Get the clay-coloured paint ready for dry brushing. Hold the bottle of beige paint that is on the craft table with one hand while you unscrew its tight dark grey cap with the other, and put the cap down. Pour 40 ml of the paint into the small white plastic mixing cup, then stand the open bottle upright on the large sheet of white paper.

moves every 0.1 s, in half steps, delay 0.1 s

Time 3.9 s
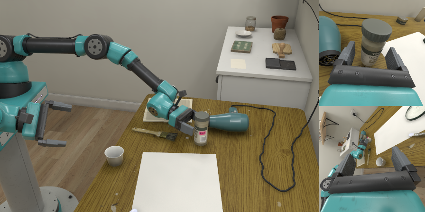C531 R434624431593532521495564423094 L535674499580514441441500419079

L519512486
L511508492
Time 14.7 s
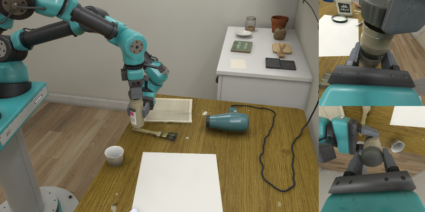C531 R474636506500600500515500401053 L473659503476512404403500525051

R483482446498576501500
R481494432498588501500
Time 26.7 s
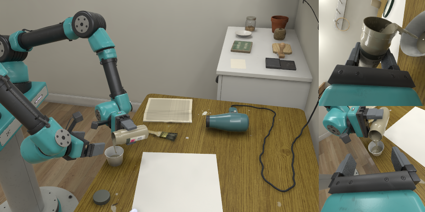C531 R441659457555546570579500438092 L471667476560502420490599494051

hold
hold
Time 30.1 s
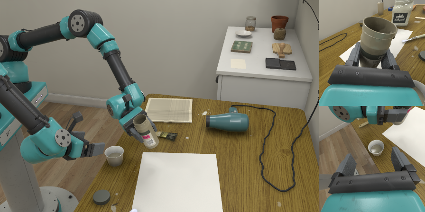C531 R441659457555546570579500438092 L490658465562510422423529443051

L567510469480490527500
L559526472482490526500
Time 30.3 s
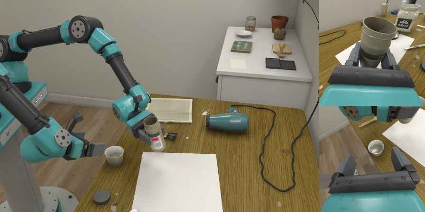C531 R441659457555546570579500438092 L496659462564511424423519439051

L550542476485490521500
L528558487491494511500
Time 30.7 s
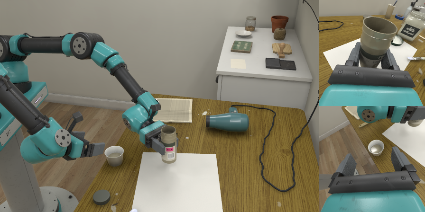C531 R441659457555546570579500438092 L506669457566512426426500433051

L500536500
L500522500
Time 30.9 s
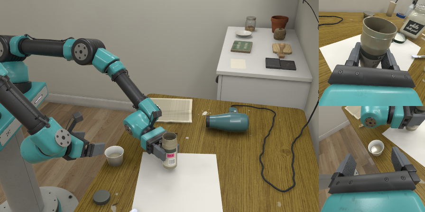C531 R441659457555546570579500438092 L506674457566512426426500433051

L500516500
hold
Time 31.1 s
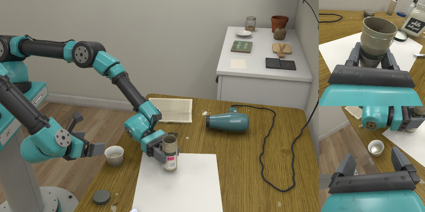C531 R441659457555546570579500438092 L507676457566512426426500433051

hold
hold
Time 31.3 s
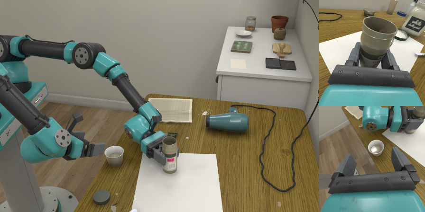C531 R441659457555546570579500438092 L507677457566512426426500433051

hold
hold
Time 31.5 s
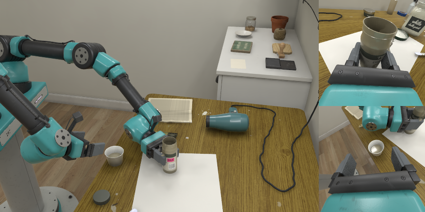C531 R441659457555546570579500438092 L507677457566512426426500433051

L500502500
L500504500
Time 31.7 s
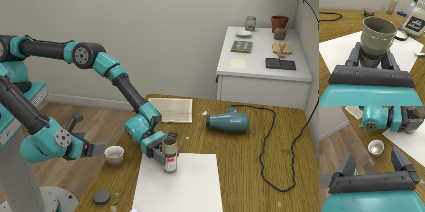C531 R441659457555546570579500438092 L507677457566512426426500433051

L500508500
L500500500
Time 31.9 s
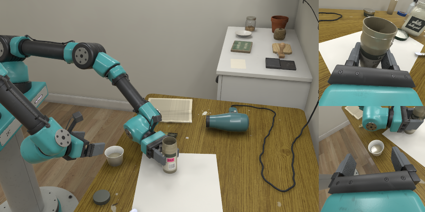C531 R440659457555546570579500438092 L507677457566512426426500433051

hold
hold
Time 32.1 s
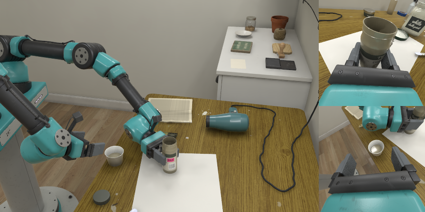C531 R441659457555546570579500438092 L507677457566512426426500433051

hold
hold
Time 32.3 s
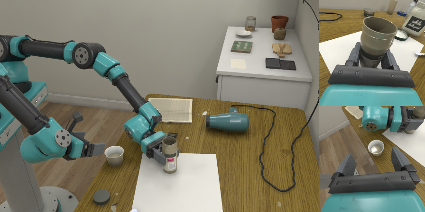C531 R441659457555546570579500438092 L507677457566512426426500433051

hold
hold
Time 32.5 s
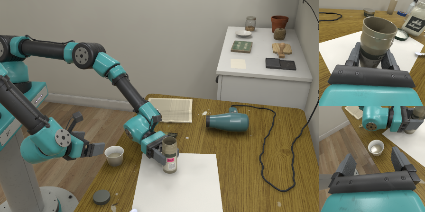C531 R441659457555546570579500438092 L507677457566512426426500433051

L500500500500500500529
hold
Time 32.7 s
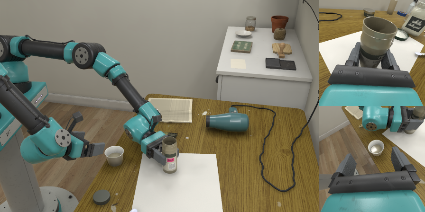C531 R441659457555546570579500438092 L507677457566512426426500433051

hold
hold
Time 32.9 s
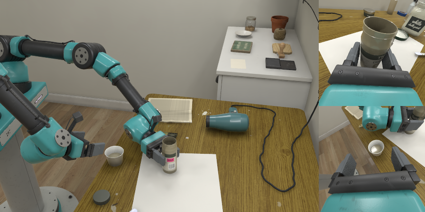C531 R441659457555546570579500438092 L507677457566512426426500433066

hold
hold
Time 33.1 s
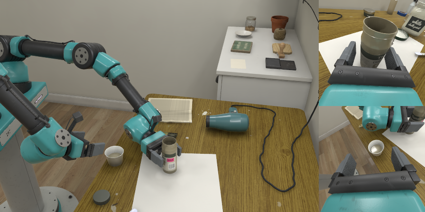C531 R441659457555546570579500438092 L507677457566512426426500433080

R499498498 L494498505500500500503
R496492495 L485490516
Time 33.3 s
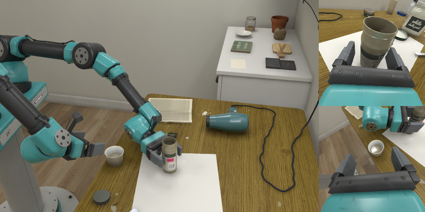C531 R441658457555546570579500438092 L506677457566512426426500433080

R493486490498500501500 L476482528501500502507
R489482488497500502500 L467476539
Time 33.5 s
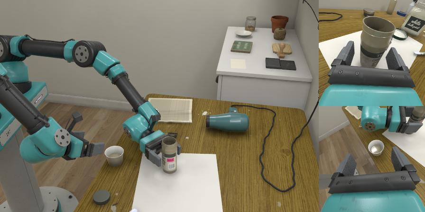C531 R440658457555546570579500438092 L505676459566512426426500433083

R488478487497500502500 L460468544501500502504
R487472482497500502500 L460458544504500505500
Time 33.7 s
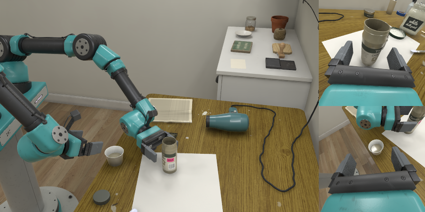C531 R439655455555547569579500438092 L500673464566513426426500433094

R485468479497500502500 L462446540507502507500
R482466478495500504500 L464434539513502511500
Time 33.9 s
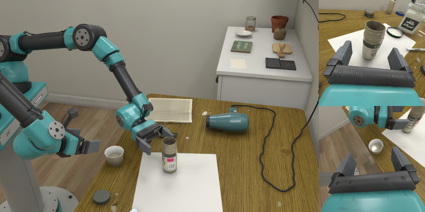C531 R437652453554548569579500438092 L496667469566516427426500433094

R482466478 L464422539515500514500
R486470481497500502500 L465420537516500515500
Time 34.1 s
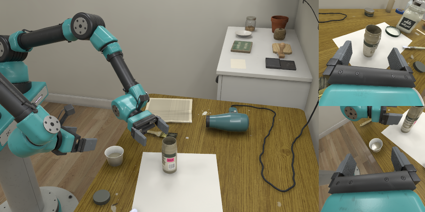C531 R435648451554550568579500438092 L492660474565522427426500433094

R488474484497500502500 L467422533516500515500
R489480488497500502500 L472430530515500514500
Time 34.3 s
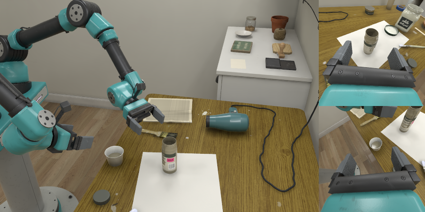C531 R434645448553552567579499438092 L488651478564530429426500433094

R492484489 L478446524513500511500
R494488492 L485464516509500509500
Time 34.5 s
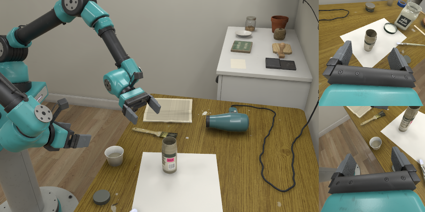C531 R432643447553553567578499438092 L485644481562537431426500433094

R496494495 L491478509
R499498498498500501500 L498490504
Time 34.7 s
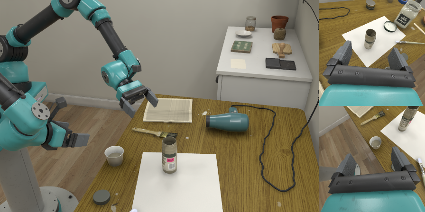C531 R432642446553553566578499438092 L484640482561540432426499433094

L500498500501500502500
hold
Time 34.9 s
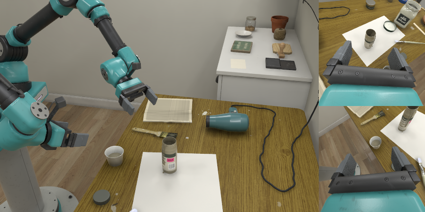C531 R432641446553553566578499438092 L484640483561541432426499433094

hold
hold
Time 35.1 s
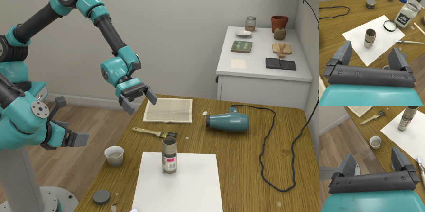C531 R432642446553553566578499438092 L483640483561541432426499433094

hold
hold
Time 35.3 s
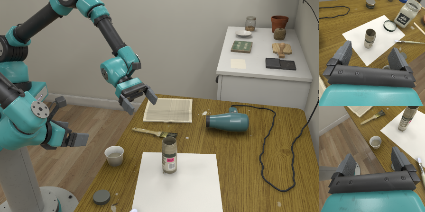C531 R432642446553553566578499438092 L484640483561541432426499433094

hold
hold
